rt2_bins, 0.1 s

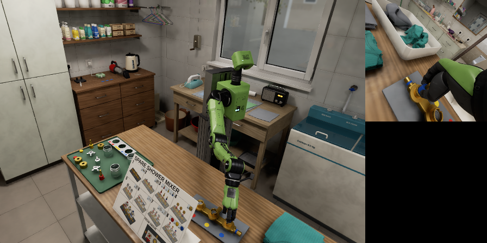R 691 -493 914, 0 0 -100, 73 -69 0, 15, tips 15 30 124, 23 58 125, 7 62 125, -10 44 56. Base. Camera 1225 -1056 1775, -77 43 -47, 47 88 3

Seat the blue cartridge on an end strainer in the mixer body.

0 128 128 127 128 128 128 255 128 128 128 128 128 128 128 128 128 128 128 128 128 128 128
